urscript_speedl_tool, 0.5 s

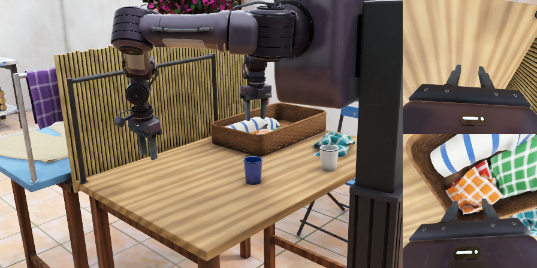R 181 462 1690, -4 100 1, 92 3 40, 56. L -190 472 1354, 4 99 16, -67 -9 74, 42. Camera 583, -2 29 96, 100 5 0

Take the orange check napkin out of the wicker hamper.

speedl(in_tool([0.012, -0.019, 0.020, -0.05, -0.06, -0.66]), a=5) # right
rq_move(116) # right
speedl(in_tool([0.000, 0.000, 0.000, 0.00, 0.00, 0.00]), a=5) # left
rq_move(158) # left
